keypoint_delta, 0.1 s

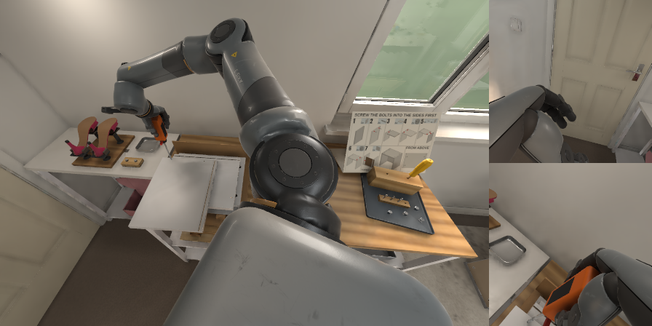R -357 450 570, -4 100 1, -1 -1 100, 36, tips 17 21 124, 26 72 125, 6 73 124, -14 66 121. L -498 349 -26, -26 71 66, 93 0 37, 49, tips 17 -14 124, 27 -80 125, 6 -80 125, -16 -81 121. Base. Head -64 49. Camera 1486, 0 76 65, 100 0 0

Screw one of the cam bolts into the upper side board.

R500499499500500515500500486t505535488i498476492m499490497r500500500 L500500500505500501496500497t500500500i500500500m500500500r500500500 B500500500 E500500
